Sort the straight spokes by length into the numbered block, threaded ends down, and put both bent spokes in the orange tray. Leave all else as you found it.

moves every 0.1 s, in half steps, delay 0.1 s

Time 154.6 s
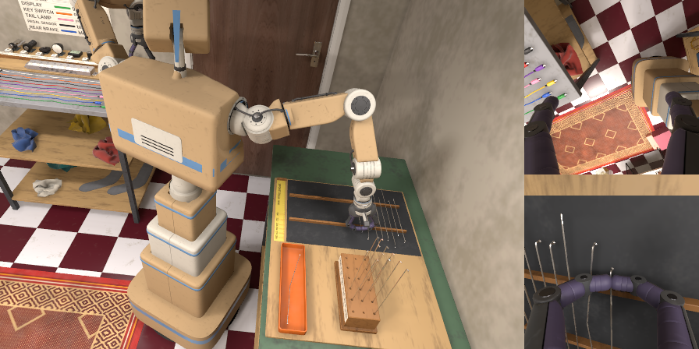C543 R613752455524597498403524507000t500493628i500505629e581635478 L384695631500600500588500453126t500575646i500426647e354611585

R496474498501500518500t500503499i500496498
R494470498502500524500t500502500i500497499
R492472499504500524500
R494482498
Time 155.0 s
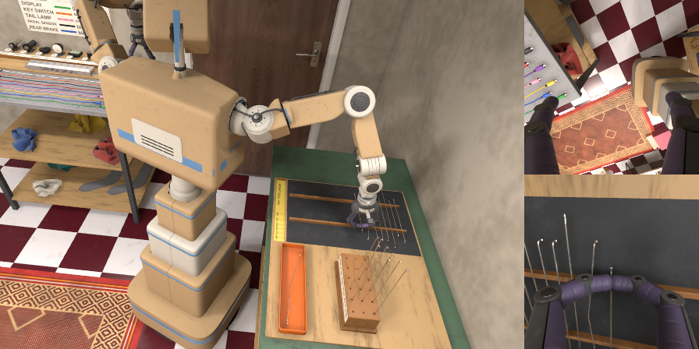C543 R612748456512599499401512507000t500494629i500505630e580632478 L384695631500600500588500453126t500575646i500426647e354611586

R498492498500500506500
R498496498
hold
R498494498
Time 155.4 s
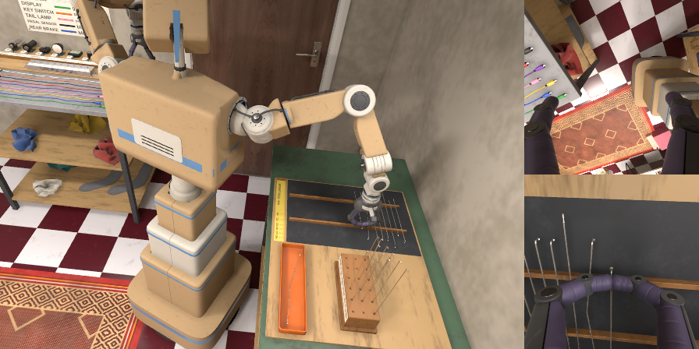C543 R611746455507600500401507508000t500494629i500505630e580632478 L384695631500600500588500453126t500575646i500426647e354611585

R495476490490498501500
R493456478476494504500
R490434471464492506500
R486418463454492509500
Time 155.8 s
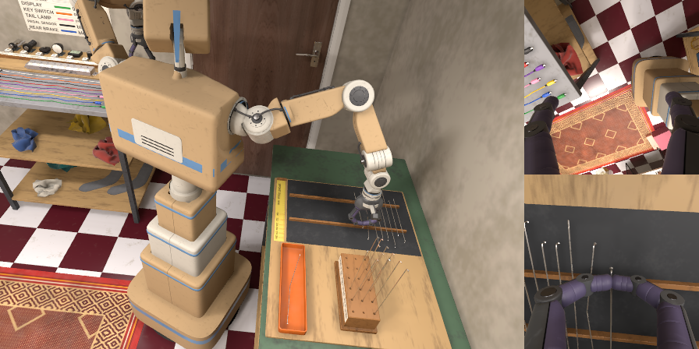C543 R611739451505599486400506503000t500494629i500505630e577628486 L384695631500600500588500453126t500575646i500426647e354611585

R481410459448492507500e460476591
R479412457448494505500e456488591
R477412455446494504500e454504593
R477416455446492502500
